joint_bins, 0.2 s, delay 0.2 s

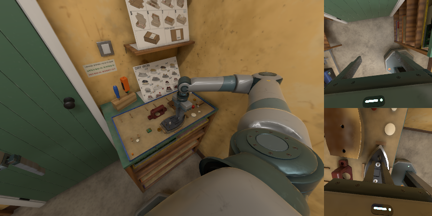R joints 69 74 -82 122 79 -83 -41, 457 -417 54, 0 0 -100, -100 2 0, 22. L joints 74 63 -71 122 87 -98 57, 496 344 143, 0 0 -100, 0 -100 0, 128. Torso joints 733. Base. Head -34 44. Camera 122 -46 621, 59 -40 -70, -56 -83 0

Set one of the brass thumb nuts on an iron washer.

133 118 132 136 131 118 145 60 128 128 128 128 128 128 128 255 128 128 128 128 128 128
